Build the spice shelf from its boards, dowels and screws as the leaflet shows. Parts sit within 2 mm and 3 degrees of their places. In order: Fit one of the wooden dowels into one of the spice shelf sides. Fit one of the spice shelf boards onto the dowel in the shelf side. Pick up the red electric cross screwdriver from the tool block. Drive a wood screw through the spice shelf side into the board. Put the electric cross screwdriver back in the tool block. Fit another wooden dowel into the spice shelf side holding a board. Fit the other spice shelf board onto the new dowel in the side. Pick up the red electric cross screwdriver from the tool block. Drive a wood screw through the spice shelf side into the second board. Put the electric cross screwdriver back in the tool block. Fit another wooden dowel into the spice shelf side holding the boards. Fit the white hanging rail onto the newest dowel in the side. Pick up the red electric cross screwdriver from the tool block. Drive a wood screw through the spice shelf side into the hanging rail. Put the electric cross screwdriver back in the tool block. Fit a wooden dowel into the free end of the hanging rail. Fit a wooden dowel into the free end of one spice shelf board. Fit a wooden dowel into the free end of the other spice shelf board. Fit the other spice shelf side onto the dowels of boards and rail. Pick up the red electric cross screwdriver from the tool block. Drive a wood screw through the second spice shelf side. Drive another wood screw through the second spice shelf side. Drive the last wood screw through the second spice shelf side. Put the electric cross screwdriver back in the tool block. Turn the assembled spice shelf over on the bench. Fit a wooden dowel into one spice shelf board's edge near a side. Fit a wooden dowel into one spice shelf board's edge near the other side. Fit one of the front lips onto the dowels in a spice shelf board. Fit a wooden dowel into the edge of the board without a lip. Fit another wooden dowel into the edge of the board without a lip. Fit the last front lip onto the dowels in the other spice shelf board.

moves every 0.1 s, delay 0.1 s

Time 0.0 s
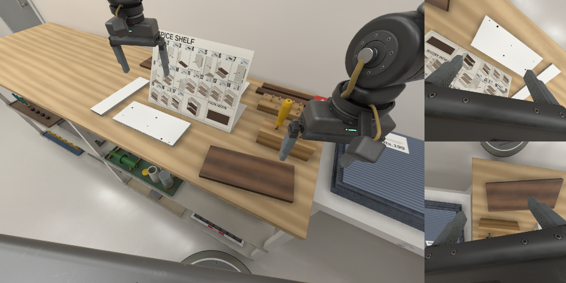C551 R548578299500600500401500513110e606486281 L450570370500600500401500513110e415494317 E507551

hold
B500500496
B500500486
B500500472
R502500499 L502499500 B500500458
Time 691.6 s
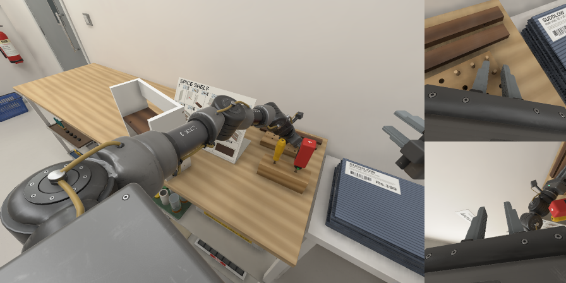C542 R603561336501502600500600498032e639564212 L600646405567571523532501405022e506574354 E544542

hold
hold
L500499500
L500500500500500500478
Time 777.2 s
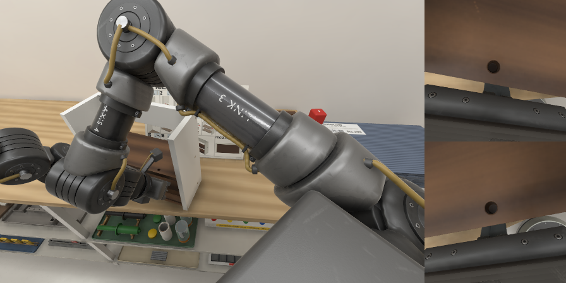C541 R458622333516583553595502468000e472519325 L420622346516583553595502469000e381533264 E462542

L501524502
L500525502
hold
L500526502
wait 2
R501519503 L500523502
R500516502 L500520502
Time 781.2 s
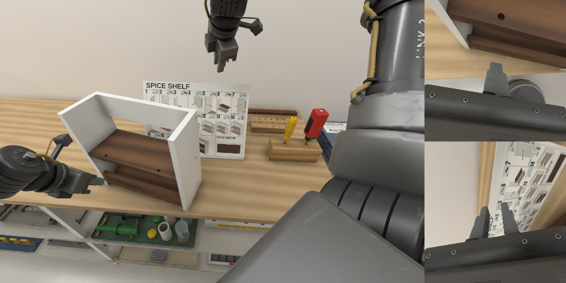C542 R507554402493585552524552418022e567492340 L415611327517585550595500469000e374520247 E462542

R546517539497517511500e532533517
R546521537497518511500e529534516
R546524535496518510500
R544525533496518510500
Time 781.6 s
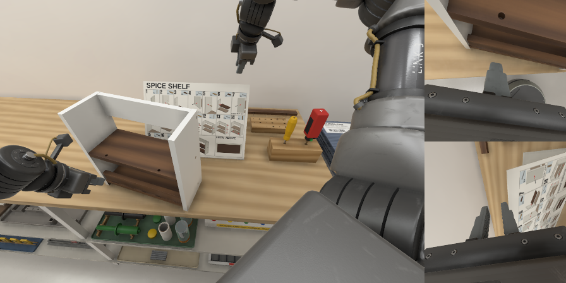C542 R524561416493586550499550413022e576502345 L416611327517585550595500469000e374520248 E462542

R543526531496519510500e518532510
R544529530496520511500
R545534528495521511500
R545537526495522511500e512532509
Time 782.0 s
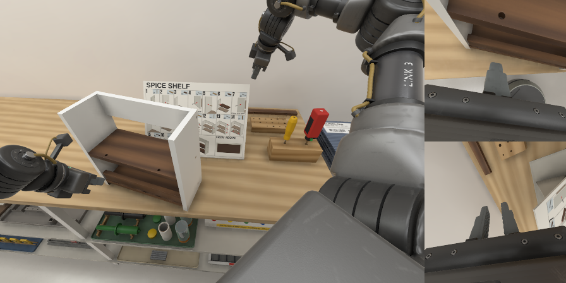C542 R542572429493589546468542415022e584514350 L416611328517585550595500469000e374520248 E462542

R544540524495523511500
R542543521495523511500
R540545516495523511500
R538548512495524511500e506534508
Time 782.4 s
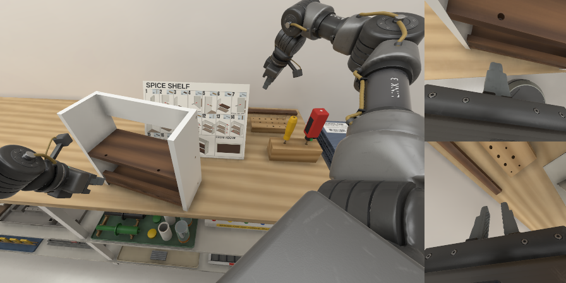C542 R561592439492591540434525430022e588529354 L416611327517585550595500469000e374520247 E462542

R535549508495524511500e506533506
R532550504494523510500e504529504
R528551499495522510500
R524549495495522509500
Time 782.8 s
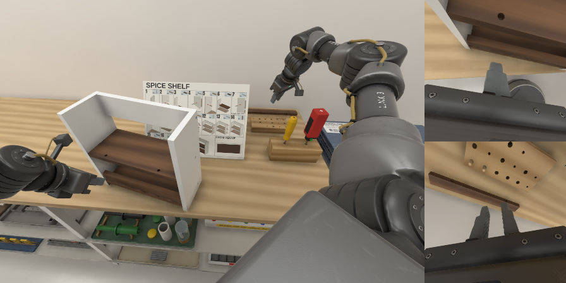C542 R574612441491593535412509454022e590542356 L415611327517585550595500469000e374520247 E462542

R518540494496518507500
R511527496497512505500
R505513497
R501504499500502501500
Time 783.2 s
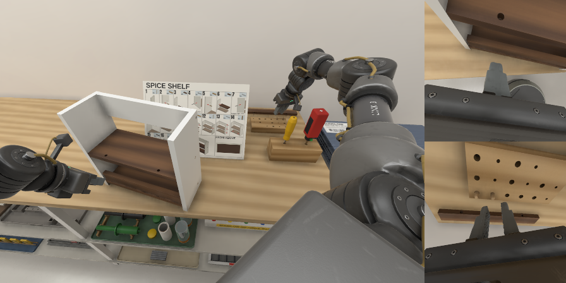C542 R580625439491594533404501471022e591548356 L415611327517585550595500469000e374520247 E462542

hold
hold
hold
R501502500
R501506499
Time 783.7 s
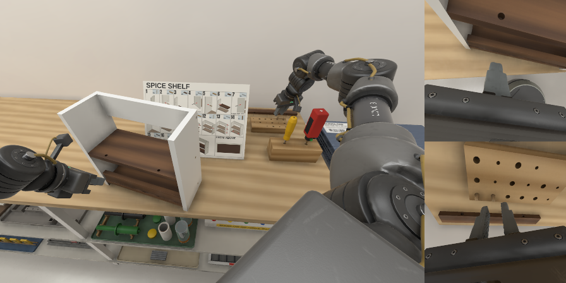C542 R580625439491594533404500472022e592548356 L416611327517585550595500469000e374520248 E462542

R501510499
R500513500
R500512500
R500509500
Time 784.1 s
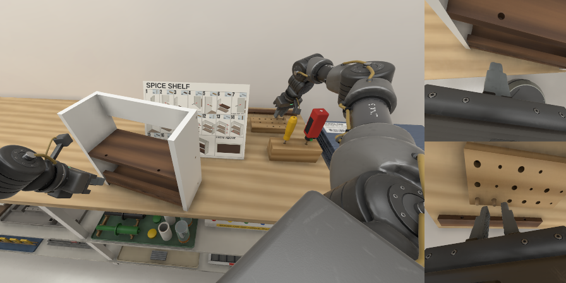C542 R580629439491594533404500472022e592550356 L416611328517585550595500469000e374520248 E462542

hold
hold
hold
R500500499500500500478
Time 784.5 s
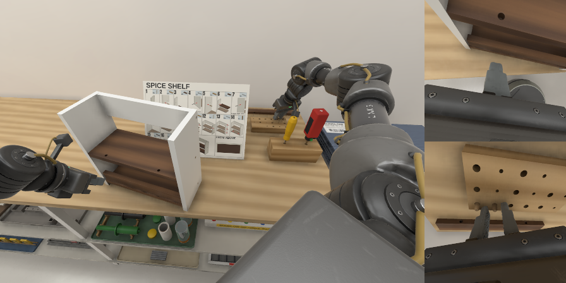C542 R580631439491594533404500471022e592551356 L416611328517585550595500469000e374520248 E462542

hold
R500500500
hold
hold
hold
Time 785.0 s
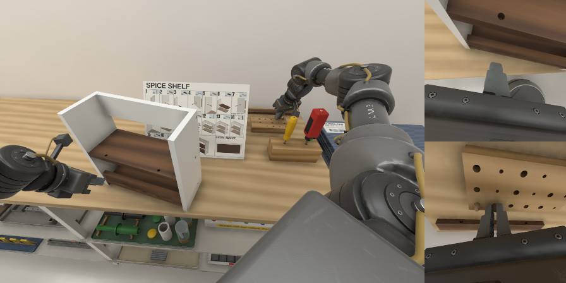C542 R580631439491594533404500471006e592551356 L416611327517585550595500469000e374520248 E462542

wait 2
R500496500 L491500492
R500492500 L480500484
R499483499 L465499473
R498474499 L457500466e468510455
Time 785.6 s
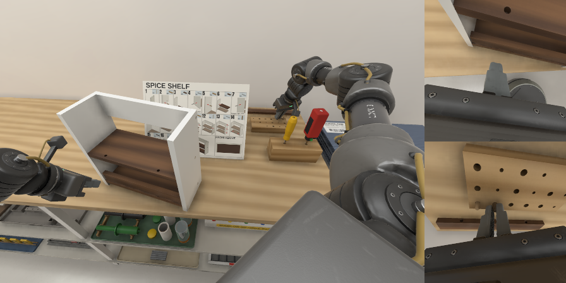C542 R580629439490594533404500471006e592550355 L410611323517585550595500469000e369520240 E462542

R493462499502498502500 L461500468e471512457
R487452500504497504500 L472500477
R479444501506495507500 L485500488
R473441500508493509500
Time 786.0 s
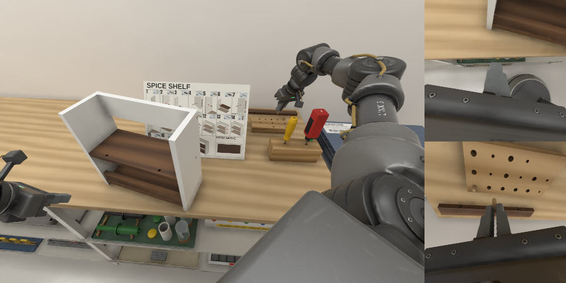C542 R578616439487593535405499469006e595546354 L398611313517585550595500469000e362524228 E462542

R468439499509492509500
R464438496510492509500e512488490
R459437492510491509500e510487490
R456438489510490508500
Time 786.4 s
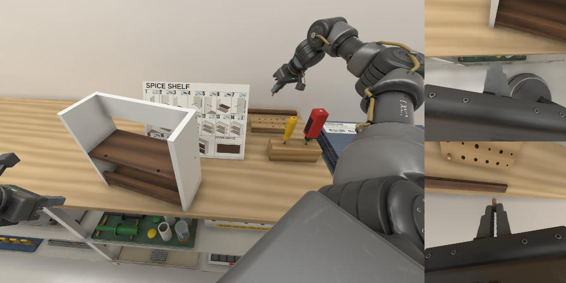C542 R565591438473585544409492459006e599540349 L396611312517585550595500469000e360524226 E462542

R455441487510490507500
R454445486509491506500
R453450483508491505500
R451453480508491505500
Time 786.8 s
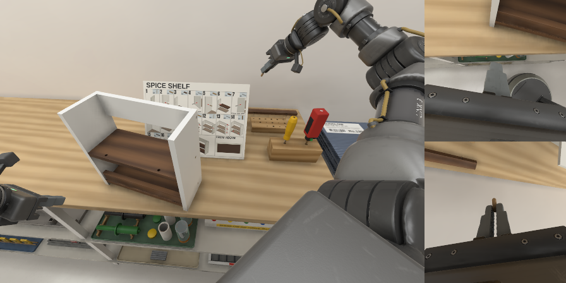C542 R545564433457574552417490445006e601534347 L396611312517585550595500469000e360524227 E462542

R449456477508490504500e494485500
R448459475508490502500
R446463472507490501500
R446468470506491500500
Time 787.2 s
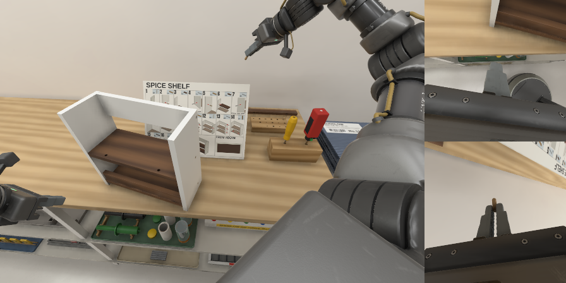C542 R527548424448567553424493435006e599530347 L396611312517585550595500469000e360524227 E462542

R444471468506491499500
R444475467505490498500e477475504
R443480465504490497500e473473504
R444484463504490496500e471474504
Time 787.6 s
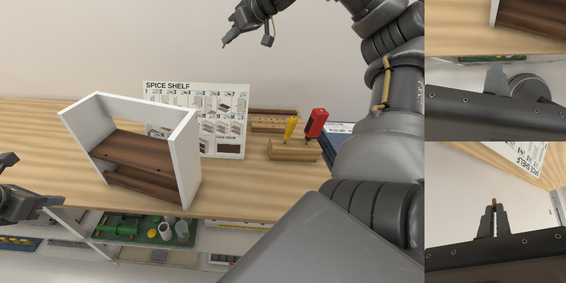C542 R505537412442563552433500426006e591521349 L396611312517585550595500469000e360524227 E462542

R443489461503490495500e466475504
R443493461503490494500e462474503
R444499461502490493500e458475502
R444503459501490492500e455476501
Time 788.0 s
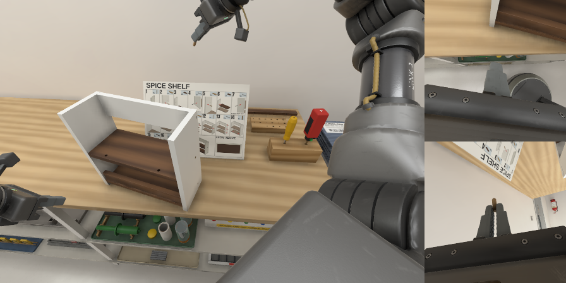C542 R482532397440565547444508418006e577511351 L396611312517585550595500469000e360524227 E462542

R445508459500490492500e452479499
R445513458499489491500e449481498
R445519457498488490500e445485497
R446524457497488490500e443489496
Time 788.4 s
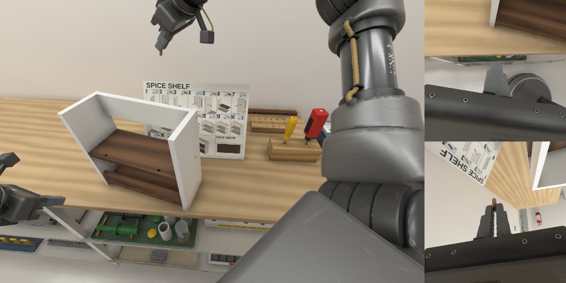C542 R457536378443573537460515410006e552500350 L396611312517585550595500469000e360524227 E462542

R449531458497488489500e443495495
R453535460496488489500e445500495
R457540462495487490500e447506496
R461544465494487490500
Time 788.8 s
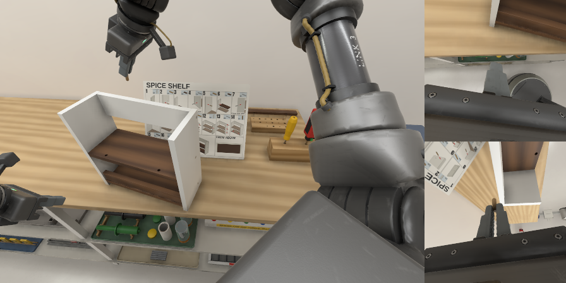C542 R439547363449582526476515404006e534499349 L396611312517585550595500469000e361524227 E462542

R466549468494487490500
R469553470493487491500
R474557474493487492500
R480555479493487492500
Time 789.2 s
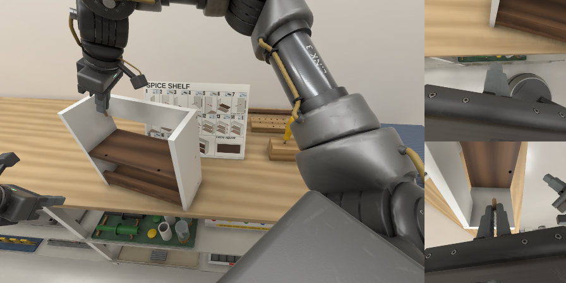C542 R424566349458590510496509400006e514506348 L396611312517585550595500469000e361524227 E462542

R487545484494489494500e474522500
R492531490496493496500
R497515495498497499500
hold
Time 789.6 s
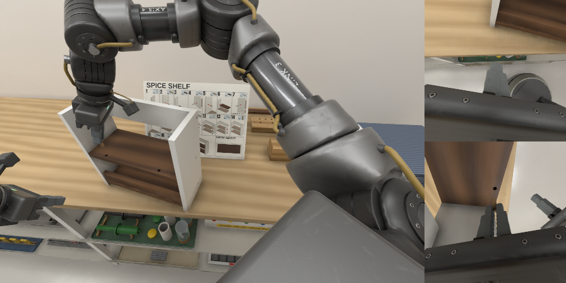C542 R417585342466594497511500401006e503515348 L396611312517585550595500469000e361524227 E462542

hold
hold
hold
R500504500
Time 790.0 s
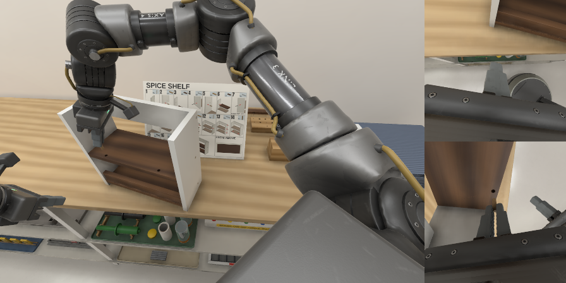C542 R417586342466594496511500401006e503516348 L396611312517585550595500469000e360524227 E462542

R500509499
R500513499
R500513500
R500512501
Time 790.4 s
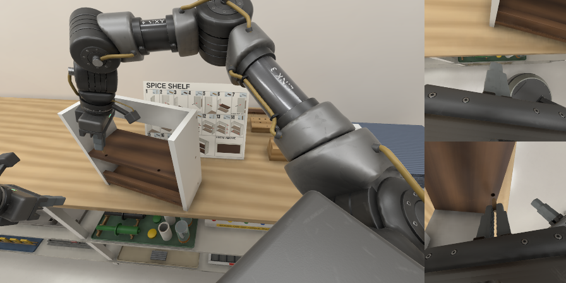C542 R417590342466594496512500401006e502519349 L396611312517585550595500469000e360524227 E462542

R500510500
R500509500
R500508500
R501509500
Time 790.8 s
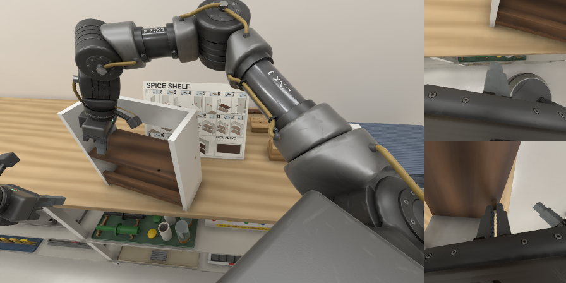C542 R417594342465594496511500401006e502521350 L396611312517585550595500469000e360524227 E462542

R501510500 L500500500
R501510500
hold
hold
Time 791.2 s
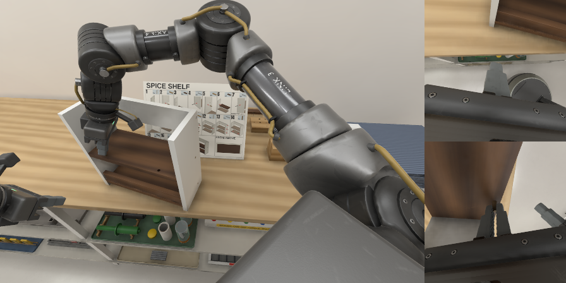C542 R417595342464593496511500401006e502522351 L396611312517585550595500469000e360524227 E462542

R501510500
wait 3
R501506499
R501503499
R501501499
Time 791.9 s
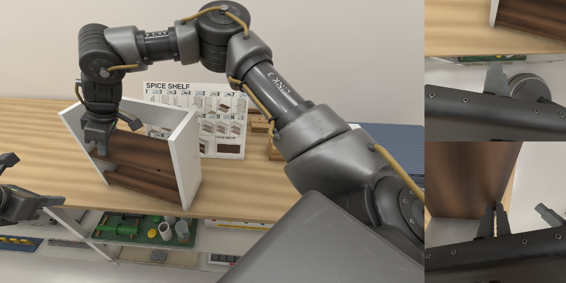C542 R417595342465593496511500401006e502522351 L396611312517585550595500469000e360524227 E462542

R501499499499500499516
hold
hold
hold
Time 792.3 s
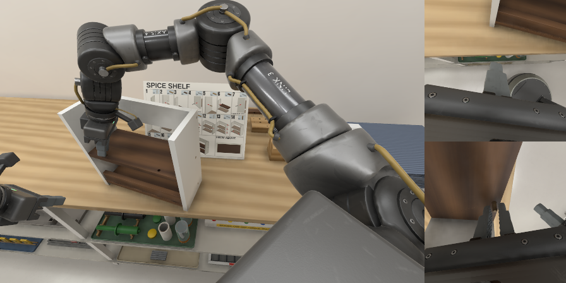C542 R417595342465594495511499401022e502522351 L396611312517585550595500469000e361524227 E462542

hold
R501496500
R503491501
R508482501
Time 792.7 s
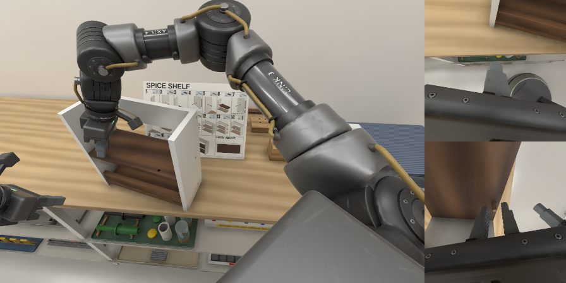C542 R418593342466594495511499401022e503521350 L396611312517585550595500469000e361524227 E462542

R513473501502500500500
R519462501504502502500e522472497
R526455501507505503500
R534451504509507505500
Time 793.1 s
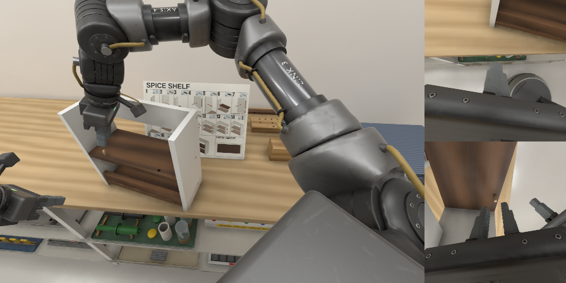C542 R423581342464593500509503400022e508515350 L396611312517585550595500469000e361524227 E462542

R540451508510508506500
R544455515510509506500
R547459521510509506500e553476496
R549465528510509506500e559476493
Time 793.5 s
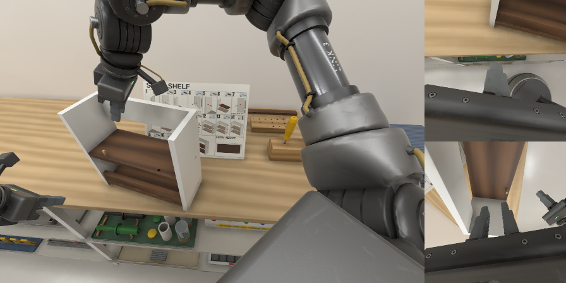C542 R442560348456588519495519402022e531500349 L396611312517585550595500469000e360524227 E462542

R550471531509509506500e561484494
R551476535508509507500e560497499
R552482538507509507500e559506500
R552487542506509507500e560508497
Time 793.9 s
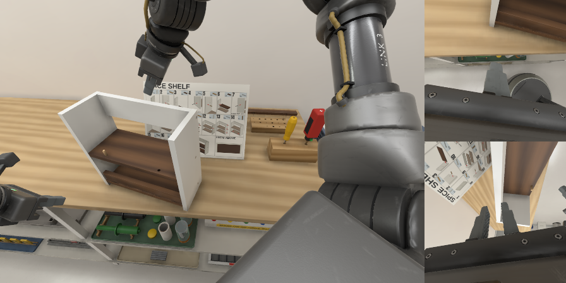C542 R462550362451580535481529406022e556498348 L396611312517585550595500469000e360524227 E462542

R551491542505509507500e557513496
R550494542504509507500e554522499
R551498543504509506500e550529500
R550502544503509506500e546533500
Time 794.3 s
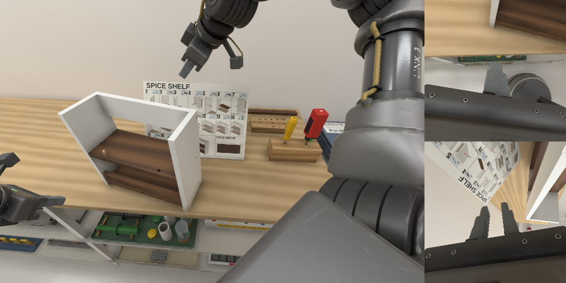C542 R483548379449573546466532411022e578506348 L396611312517585550595500469000e360524227 E462542

R550505544501510506500e542534499
R548507543500510506500e537534498
R546509540500509505500e532531496
R546512540499509504500
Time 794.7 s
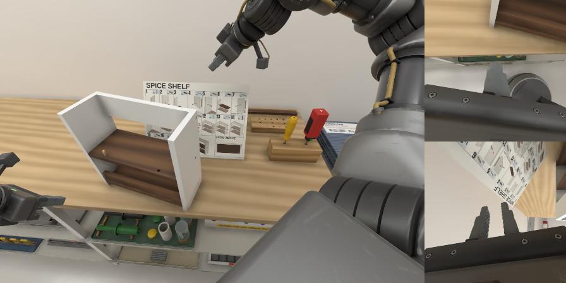C542 R500550394449569552454530416022e591517347 L396611312517585550595500469000e360524226 E462542

R547515540497510504500
R548518541496510504500
R548520541496510504500
R548524539495510503500
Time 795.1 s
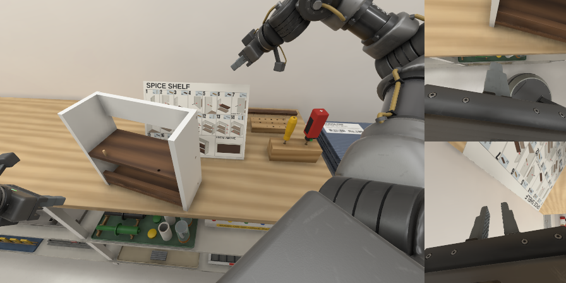C542 R522558413452568556441522423022e603532345 L396611312517585550595500469000e360524227 E462542

R548526537494511502500
R548529536493511501500
R547531534492512501500
R547535532491512501500
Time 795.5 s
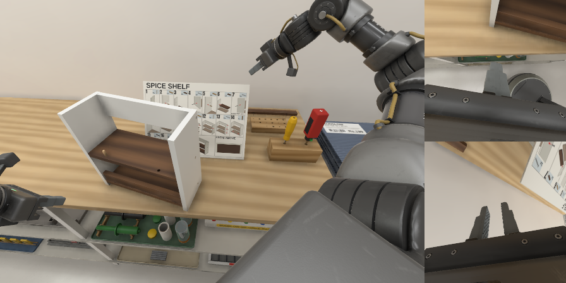C542 R542569428459573555429513431022e606538345 L396611312517585550595500469000e360524227 E462542

R546537530491512500500e496503504
R546540526490512499500e492499506
R545542523490512498500e489499508
R544546518489513498500e487502510
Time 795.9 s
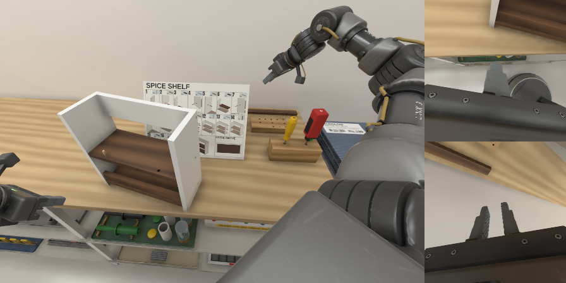C542 R561585439468580550419504442022e603539347 L396611312517585550595500469000e360524227 E462542

R542549514489513497500e484507513
R540552507489513497500
R538554501489513496500
R534554495489513496500
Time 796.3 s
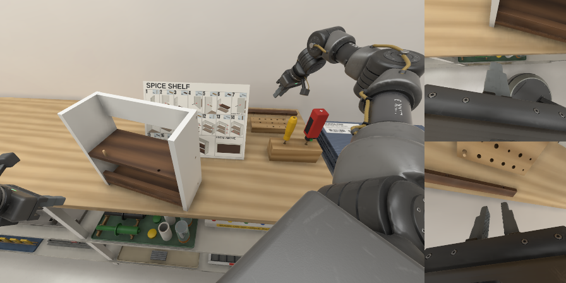C542 R576604442478588543411499455022e598542351 L396611312517585550595500469000e360524227 E462542

R530552490490512495500
R522541489493510496500
R515527491495507497500
R508513495
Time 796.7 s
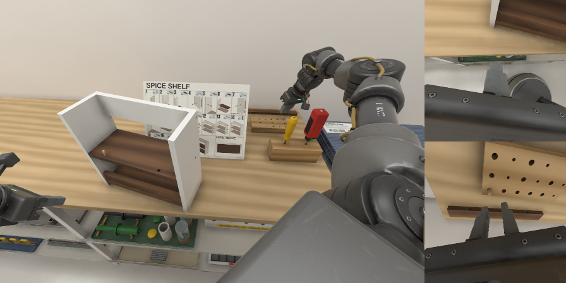C542 R587623439489593534405500470022e594548354 L396611312517585550595500469000e360524226 E462542

hold
hold
hold
hold
R500503500
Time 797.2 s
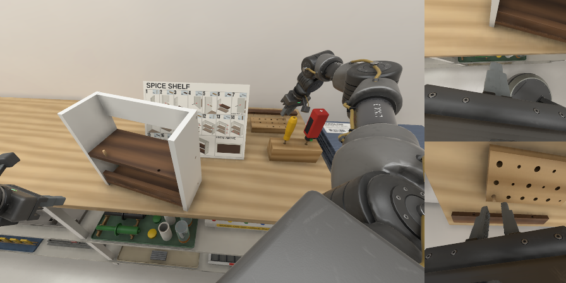C542 R588625438490594533404500471022e594549354 L396611312517585550595500469000e360524227 E462542

R499506501
R499511501499501500500
R500513501
R500512500500500500500
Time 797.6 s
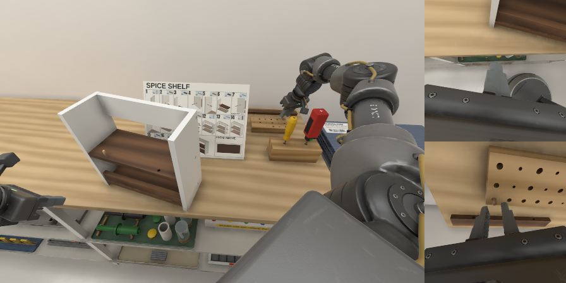C542 R588628438491594532404500472022e593550355 L396611312517585550595500469000e360524227 E462542

R500508500
R500504500
hold
hold
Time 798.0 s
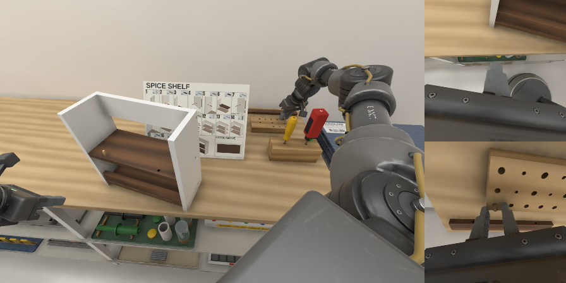C542 R588631439490594532404500471022e592552355 L396611312517585550595500469000e360524227 E462542

R500500499500500500478
hold
hold
hold
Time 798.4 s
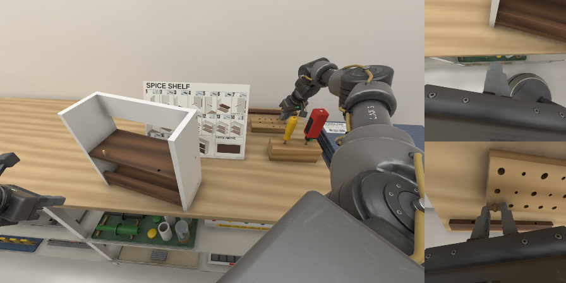C542 R588631438490594532404500472007e593552355 L396611312517585550595500469000e360524227 E462542

hold
hold
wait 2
R500496500
R499491500
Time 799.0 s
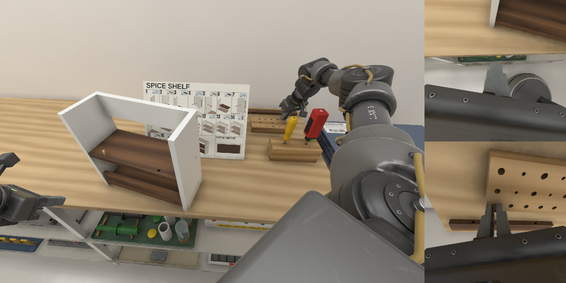C542 R588631438490594532404500471006e593552355 L396611312517585550595500469000e360524227 E462542

R499482500
R497474500500498499500
R490467499501491498500
R481463498502483497500
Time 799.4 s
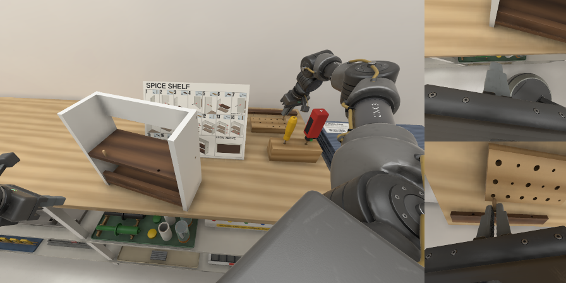C542 R586621438490594532406501467006e593548355 L396611312517585550595500469000e360524227 E462542

R470461497503473495500
R463462497504467493500
R459463496505464492500e494477499
R459464494505464492500
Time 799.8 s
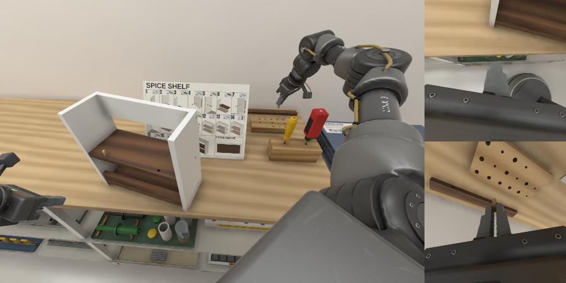C542 R573606437484593532428512431006e592540354 L396611312517585550595500469000e360524227 E462542

R457461492506462492500
R456460490507461492500
R457462489507461491500
R459464489507463491500
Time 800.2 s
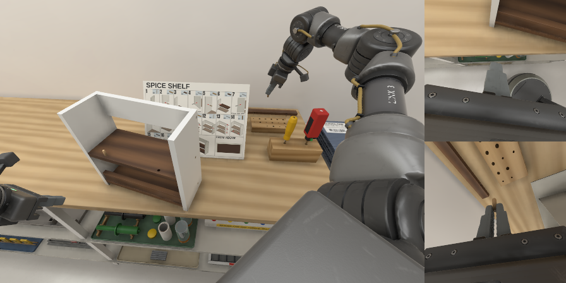C542 R557592434479593531469524408006e590533354 L396611312517585550595500469000e360523227 E462542

R459464489507464491500
R459465487507465491500
R458465484507466490500e481473498
R457465482508465490500e481471496
